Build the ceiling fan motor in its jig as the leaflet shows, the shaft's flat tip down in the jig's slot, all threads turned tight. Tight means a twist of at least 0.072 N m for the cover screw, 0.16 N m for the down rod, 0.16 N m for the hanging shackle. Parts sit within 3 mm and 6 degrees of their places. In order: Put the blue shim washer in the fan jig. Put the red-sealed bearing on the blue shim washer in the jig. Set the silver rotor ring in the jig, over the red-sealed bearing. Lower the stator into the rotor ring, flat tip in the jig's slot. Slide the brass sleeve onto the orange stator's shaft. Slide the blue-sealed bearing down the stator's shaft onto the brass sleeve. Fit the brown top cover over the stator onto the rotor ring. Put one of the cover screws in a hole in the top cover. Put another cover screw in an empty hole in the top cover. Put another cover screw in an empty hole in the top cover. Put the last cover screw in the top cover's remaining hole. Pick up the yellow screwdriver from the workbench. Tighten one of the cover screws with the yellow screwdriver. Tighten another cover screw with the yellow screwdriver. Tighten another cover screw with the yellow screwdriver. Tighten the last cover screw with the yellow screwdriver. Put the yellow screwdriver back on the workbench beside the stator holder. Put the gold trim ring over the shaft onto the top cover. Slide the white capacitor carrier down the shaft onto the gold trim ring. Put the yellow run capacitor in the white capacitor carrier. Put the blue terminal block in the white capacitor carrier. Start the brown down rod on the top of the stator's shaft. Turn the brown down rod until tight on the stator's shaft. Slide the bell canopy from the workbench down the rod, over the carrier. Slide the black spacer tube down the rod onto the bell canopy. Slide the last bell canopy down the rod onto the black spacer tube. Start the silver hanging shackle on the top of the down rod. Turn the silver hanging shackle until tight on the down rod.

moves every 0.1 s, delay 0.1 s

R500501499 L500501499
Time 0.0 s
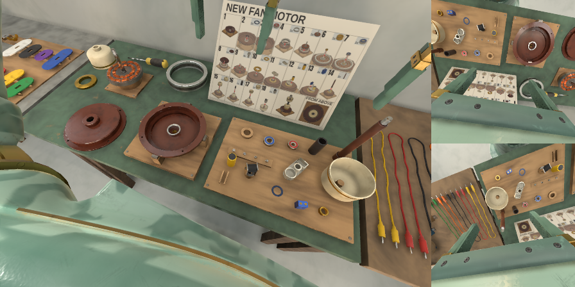C560 R578555294500600499409500542110e621511237 L505547333501600500409501542110e433504327 E525559

B500503501
B499511503
B498523505
R496500501 L496501501 B497534507
B497543510
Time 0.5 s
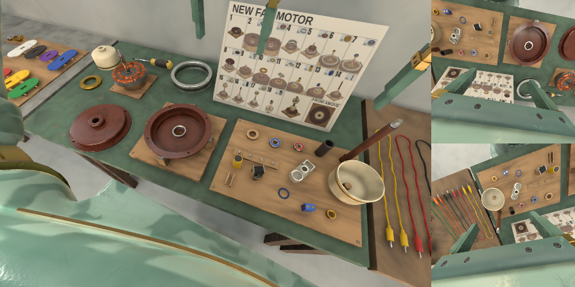C559 R578556294499600499409500542110e622511236 L505547333500600500409500542110e435504327 E525559

B496549512
B495553513
B495555512
B496554512
B496550512
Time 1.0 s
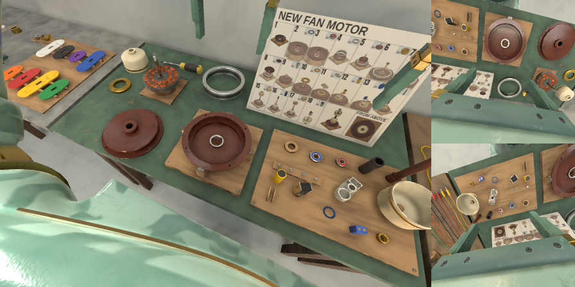C560 R578555294500600499409500542110e623511235 L505547333501600500409501542110e437504326 E525559

B496543511
B497535508
B498525505
B499513503
hold
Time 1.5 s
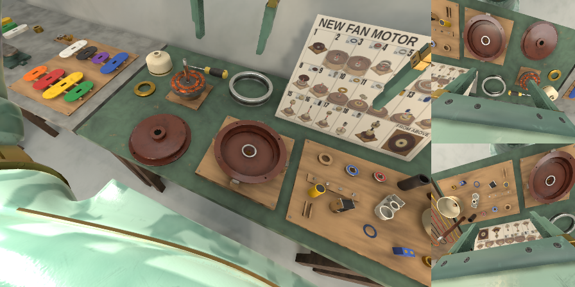C560 R578555294500600499409500542110e622511236 L505547333501600500409501542110e435504326 E525559

hold
hold
hold
hold
E490495
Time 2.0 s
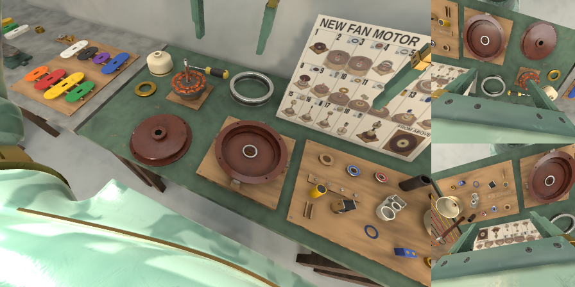C560 R578555294500600499409500542110e621511237 L505547333501600500409501542110e434504327 E525559

E466485
E439473
E424466
E432469
E456480
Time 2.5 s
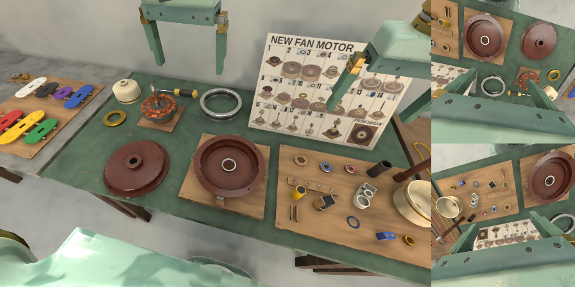C554 R562557309500600499402500520110e616513263 L481549330501600500402501520110e414506308 E512553

hold
hold
hold
hold
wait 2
R507518492500506500486 L485514502500500500487
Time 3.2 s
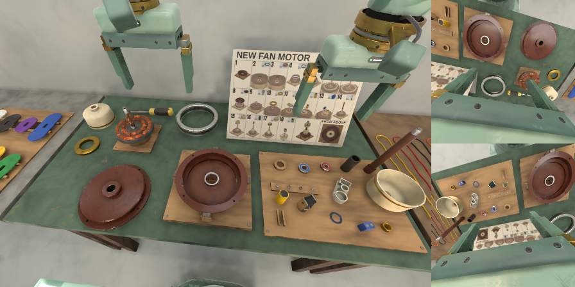C551 R553558315500600499400500509110e612514275 L471550327501600500400501509110e406507297 E506550

R515535485500513500473 L471528506500500500475
R518544481500516500500 L463536507
R518543481500515500486 L463535507500500500488
R518543481500515500500 L464534507
R519543481500515500486 L464534507500500500487
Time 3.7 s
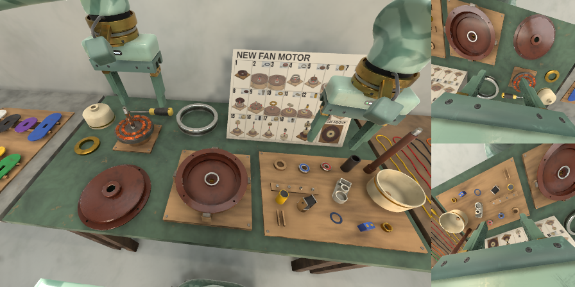C551 R559574308500600499404500529069e620524270 L457562330501600500400501509073e394517294 E506550

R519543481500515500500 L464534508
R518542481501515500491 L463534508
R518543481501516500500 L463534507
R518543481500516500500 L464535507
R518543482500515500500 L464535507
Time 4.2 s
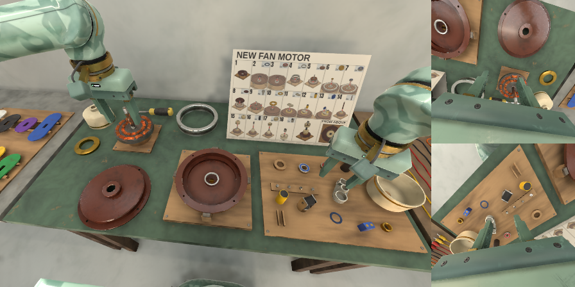C551 R569596298500600500416500554046e629537258 L438580334501600500400501509060e382530287 E506550

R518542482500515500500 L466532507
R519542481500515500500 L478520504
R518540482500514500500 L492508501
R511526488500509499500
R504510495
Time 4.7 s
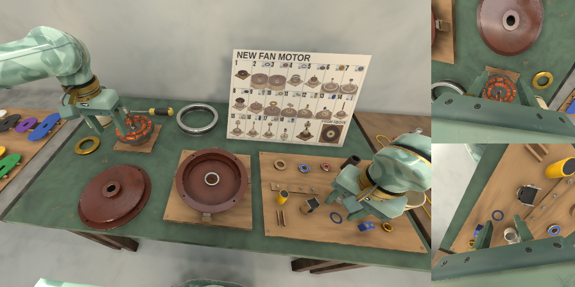C551 R579617289500600500434500575046e634545246 L424592336501600500400501508060e377537282 E506550

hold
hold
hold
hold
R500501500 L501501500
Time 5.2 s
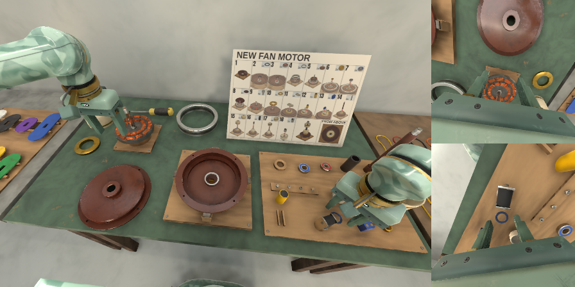C551 R580620288501600500436501577046e634546245 L424592336500600500400500508060e377537282 E506550

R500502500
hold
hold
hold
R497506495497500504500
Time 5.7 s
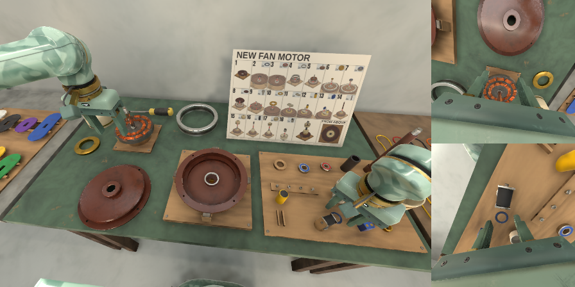C551 R580620288501600500436501577046e634546245 L425592336500600500400500508060e377537282 E506550

R495511491495500507500
R496514493496500506500
R498513497
R499508499
R500505500
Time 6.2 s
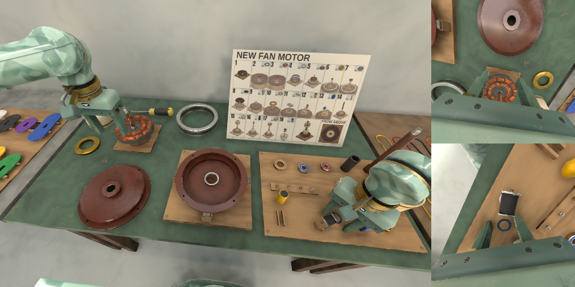C551 R578624285494600494436500577046e634548244 L425592336500600500400500508060e377537282 E506550

hold
hold
R500504500500500501497
R500503500
R500502500501500501497
hold
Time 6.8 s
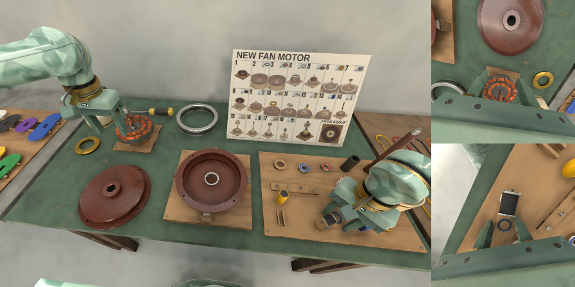C551 R578624285493600494436500577042e634547244 L425592336500600500400500508060e377537282 E506550

R499503500501500500497
hold
R499503501500500500497
hold
R499502501500500501497
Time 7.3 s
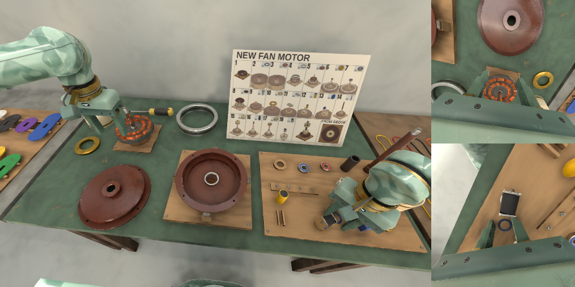C551 R578624285494600494436501577035e634548244 L425592336500600500400500508060e377537282 E506550

hold
R499502500501500501497
hold
R500503500500500500497
hold
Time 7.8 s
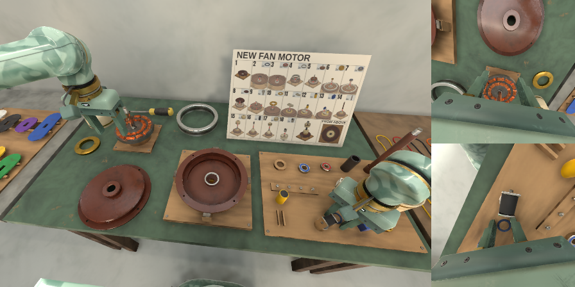C551 R578624285493600495436500577030e634548244 L425592336500600500400500508060e377537282 E506550

hold
hold
hold
R497484501
R491466502
R479459505500500500497
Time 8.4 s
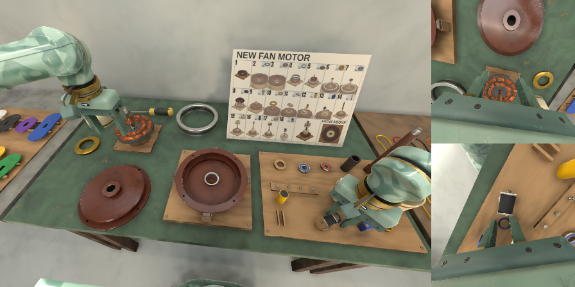C551 R577620286493600495436500577027e634547244 L425592336500600500400500508060e377537282 E506550

R468463508500500500500
R460469512500500500497e485490541
R468480509
R484492504500500500497
hold
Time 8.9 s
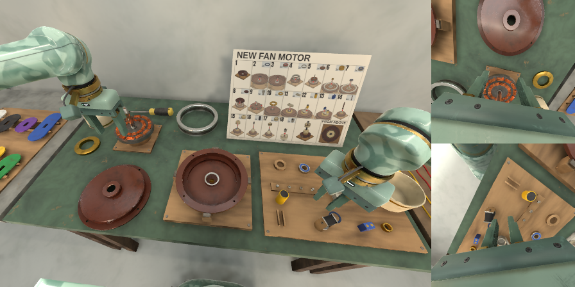C551 R562604290494600495436500577018e630542258 L425592336500600500400500508060e377537282 E506550

R500501499500500501497
hold
R500501500500500500497
hold
R500501500500500500497
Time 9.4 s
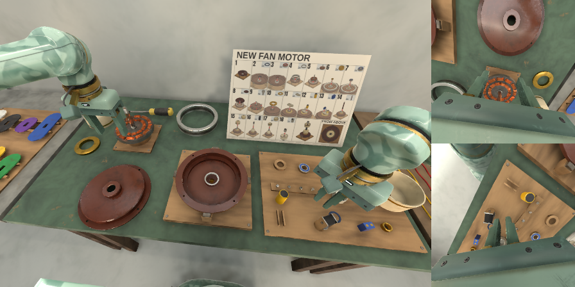C551 R562604290493600495436500577012e629542259 L425592336500600500400500508060e377537282 E506550

hold
R500500499500500500511
R500497499
R500496499
R500497500
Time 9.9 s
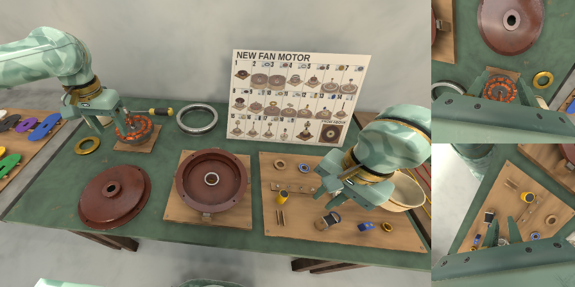C551 R562603290493600494436500577020e629542259 L425592336500600500400500508060e377537282 E506550

hold
hold
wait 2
R510495497501500499511
R522492495502500498525
R531508493502500497500
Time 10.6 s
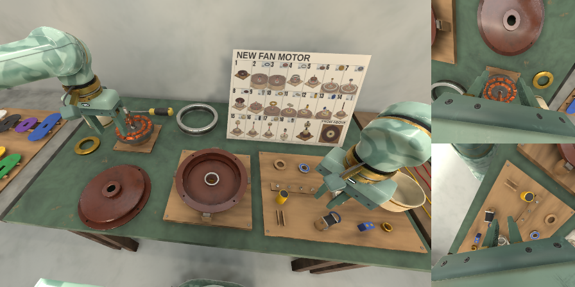C551 R563602290494600495436500577028e630541257 L425592336500600500400500508060e377537282 E506550

R535531494503500497500
R532546495503500496500
R525548496503500496500
R513532497
R504512498
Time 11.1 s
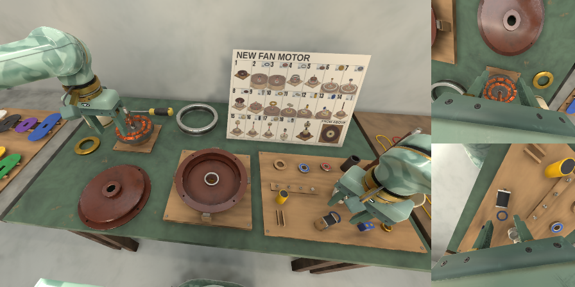C551 R579618287500600500436500577045e635546244 L425592336500600500400500508060e377537282 E506550

hold
R500500500
hold
hold
R495509498497500504500
R492516497495500507500
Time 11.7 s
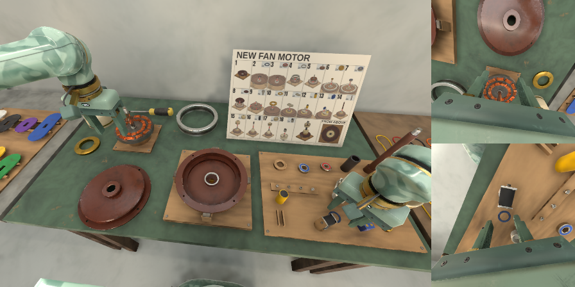C551 R580619287499600500436500577045e635546244 L425592336500600500400500508060e377537282 E506550

R494517498496500506500
R497514499498500502500
R499508499
R500505499
hold
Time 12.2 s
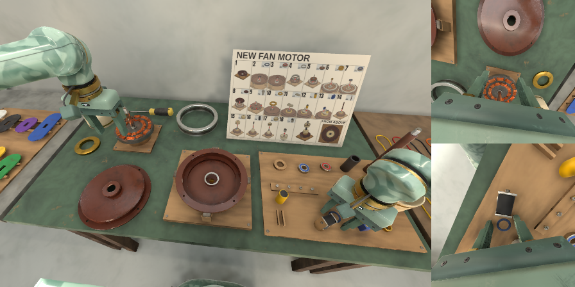C551 R578624287494600495436500577045e634548246 L425592337500600500400500508060e377537282 E506550

hold
hold
R500505499499500500500
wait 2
R500504499500500500497
R500503499499500500500
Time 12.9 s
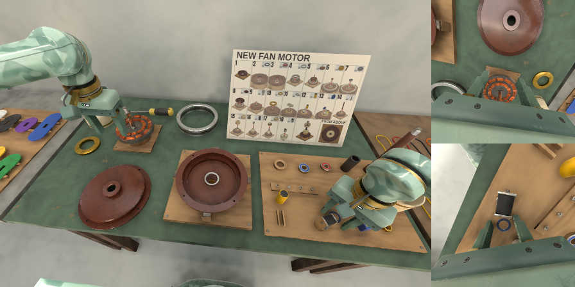C551 R578624287494600494436501577045e634548246 L425592336500600500400500508060e377537282 E506550

R500503499499500500497
hold
R500503498499500500497
hold
R501503498499500500497
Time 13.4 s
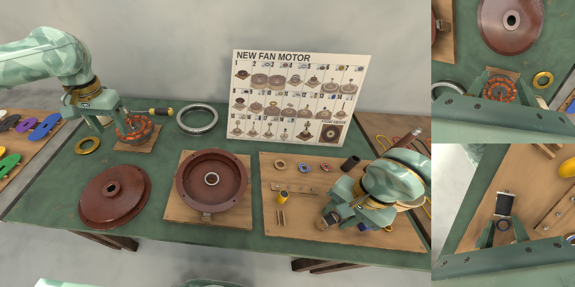C551 R578624287494600494436501577037e634548246 L425592336500600500400500508060e377537282 E506550

hold
R501503498500500499497
hold
R501503498499500500497
hold
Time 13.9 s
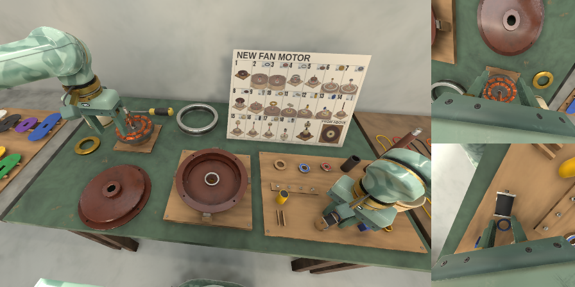C551 R578624286494600495436500577032e634548246 L425592336500600500400500508060e377537282 E506550

R501503499499500500497
hold
R500503499
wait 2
R500483499
R499464499
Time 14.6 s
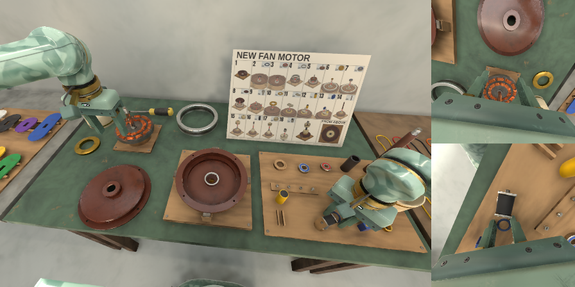C551 R578624286494600493436501577030e634548246 L425592336500600500400500508060e377537282 E506550

R491455502
R480459505
R465475510e488491536
R453491513
R447499515
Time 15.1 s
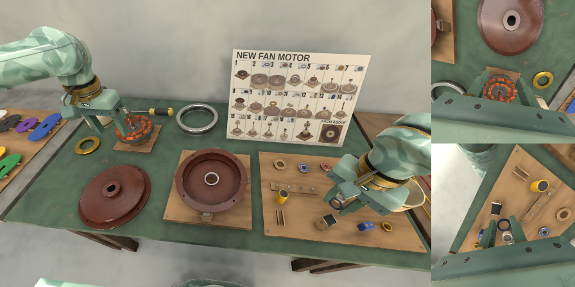C551 R567606289494600494436501577030e632543252 L425592337500600500400500508060e377537282 E506550

R446501515
R446501515
R446501515
R446501515
R446501515
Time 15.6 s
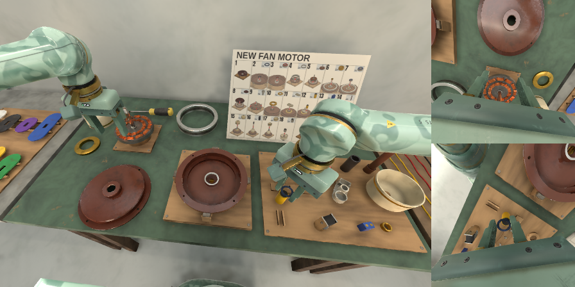C551 R540606297495600493436502577030e614545279 L425592336500600500400500508060e377537282 E506550

R446500515
R446500515
R446501515
R446501515
R446501515
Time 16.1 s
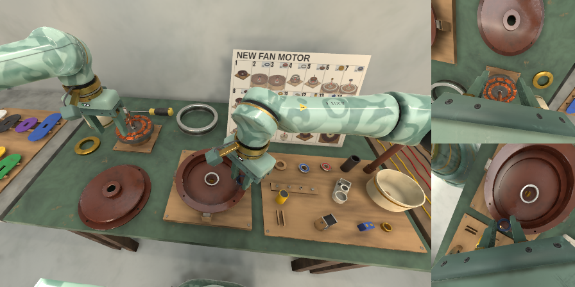C551 R509606305495600493436502577030e583547297 L425592336500600500400500508060e377537282 E506550

R449500515
R464500510
R482501505
R495501502
R499501501
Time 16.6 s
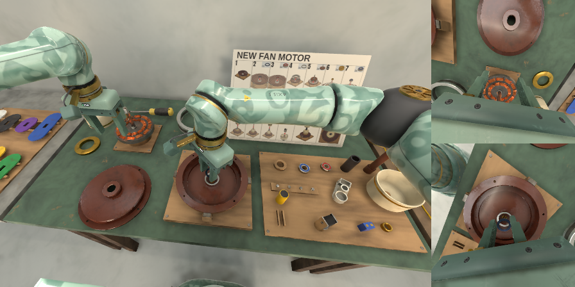C551 R494606309495600493436502577030e568547301 L425592336500600500400500508060e377537282 E506550

hold
hold
R502513500
R503524500e502516498
R503525500e501517498
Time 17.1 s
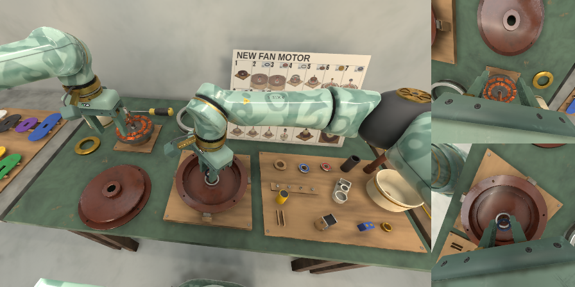C551 R494609310494600493436502577030e568548301 L425592337500600500400500508060e377537282 E506550

R501518500
R500510500
R500504499
hold
hold
R501502499500500500510
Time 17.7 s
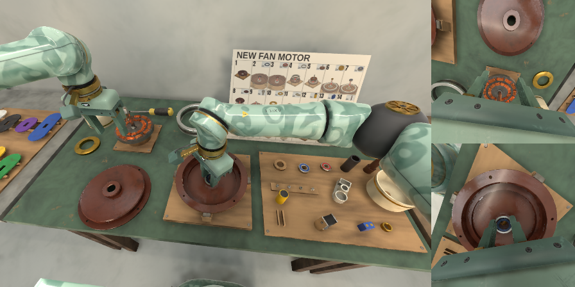C551 R494615310494600493436501577030e568553300 L425592336500600500400500508060e377537282 E506550

hold
R500502500
hold
hold
hold
R500489500
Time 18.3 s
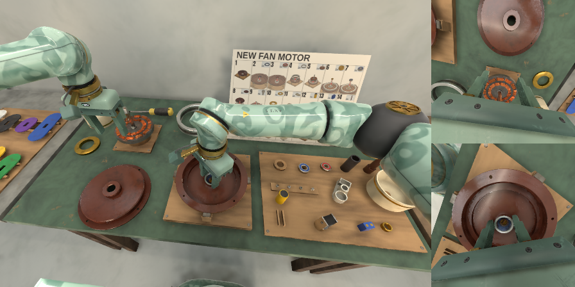C551 R494615310494600494436501577039e568553300 L425592336500600500400500508060e377537282 E506550

R502475500
R509464501500501499500
R520465502501503499503
R535481505501504499500
R548500508500504499500
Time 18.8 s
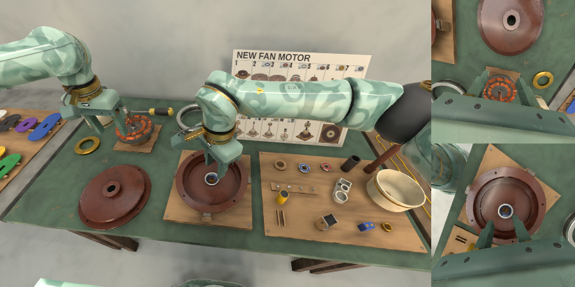C551 R500601311494600495438501578043e572544300 L425592336501600500400500508060e377537282 E506550

R554510510500504499500e545504486
R554511510501504499500
R553511509501504499500
R554511509501504498500
R554511510501504498503
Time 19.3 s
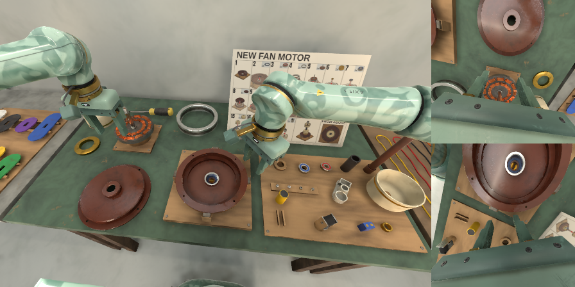C551 R527605316495600496444500583043e595545293 L425592336501600500400500508060e377537282 E506550

R554511510501504499500
R553511509501504499500
R553511509501504498500
R553511509501504498500
R554511510501504499500
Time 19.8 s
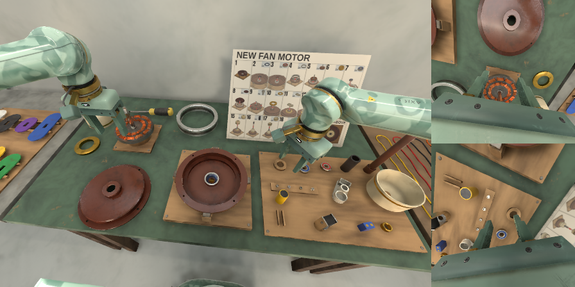C551 R555611322497600498450500587046e612545281 L425592336500600500400500508060e377537282 E506550

R554511510501504499500
R554511509501504498500
R553510509501504498500
R550509509501504498500
R532506506500503499500
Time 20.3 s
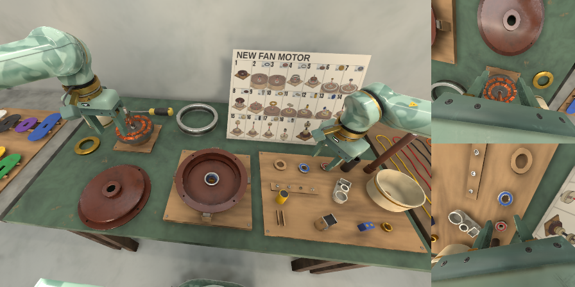C551 R583616327499600500456500590046e622545269 L425592336500600500400500508060e377537282 E506550

R512503502
hold
hold
hold
hold
R499501499
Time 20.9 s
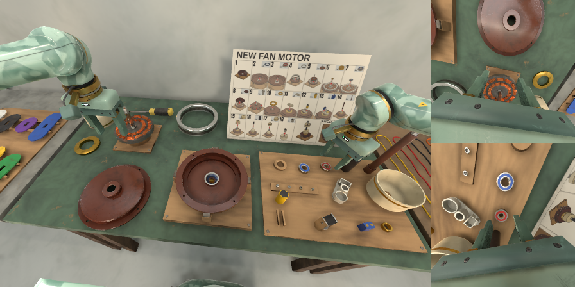C551 R589617328500600500458500591046e624545267 L425592336500600500400500508060e377537282 E506550

hold
R499501499
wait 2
R499509498
R499517496
R500518496
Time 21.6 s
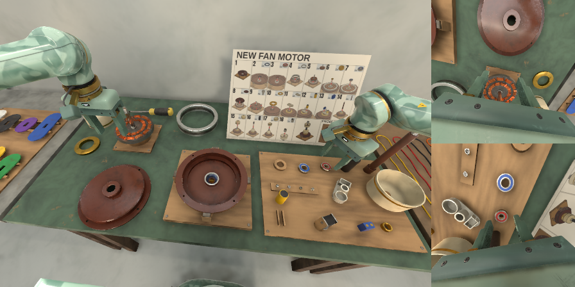C551 R588619327500600500458500591046e624547267 L425592336500600500400500508060e377537282 E506550

R501513499
R500508500
hold
R500501499
R500500499501500500460
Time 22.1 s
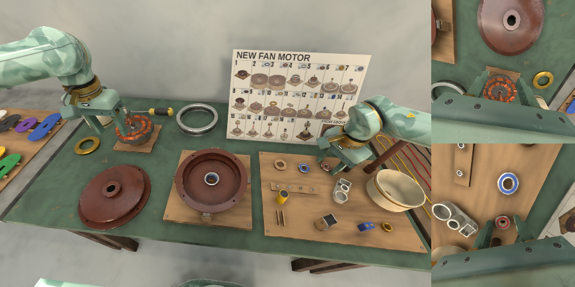C551 R588624327500600500458500591046e623548267 L425592336500600500400500508060e377537282 E506550

R500500499501500500460
R500501500500500500466
R500501500
hold
hold
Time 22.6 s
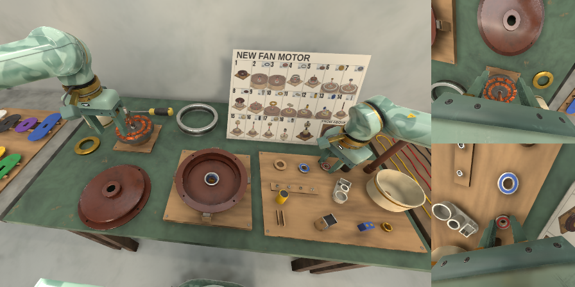C551 R588624327500600500458500591030e623548267 L425592336500600500400500508060e377537282 E506550

R494484498
R486470497
R470470495
R457480493
R450487492
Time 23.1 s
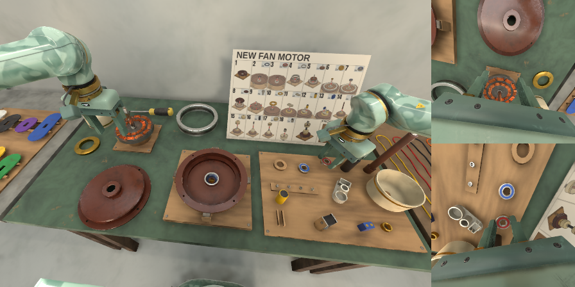C551 R582615326500600500458500591030e623545268 L425592336500600500400500508060e377537282 E506550

R449489492
R449490492
R449489492
R448489492
R448489491
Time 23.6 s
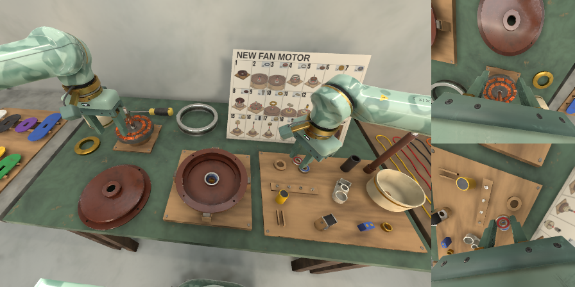C551 R553607321500600500458500591030e611543282 L425592336500600500400500508060e377537282 E506550

R449491491
R449492491
R448495491
R448498492e460505521
R448502492
